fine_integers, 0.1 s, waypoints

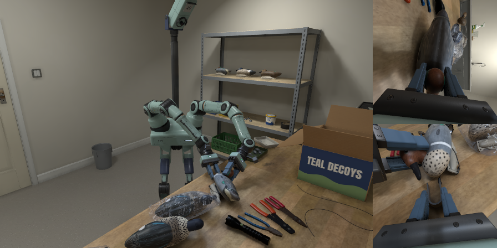R 545 210 782, 81 25 -53, 29 -96 0, 30. L 627 257 828, 67 -61 -42, 4 -54 84, 39. Camera 1633 13 1430, -95 4 -31, 4 100 -1
54460,20986,78155,-26006,-3882,-14355,2995,62671,25697,82810,20387,4760,7642,3883

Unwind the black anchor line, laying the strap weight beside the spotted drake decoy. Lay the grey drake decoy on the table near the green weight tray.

53953,20827,78792,-25994,-4080,-14244,1998,62508,26677,82805,18335,5954,6949,0
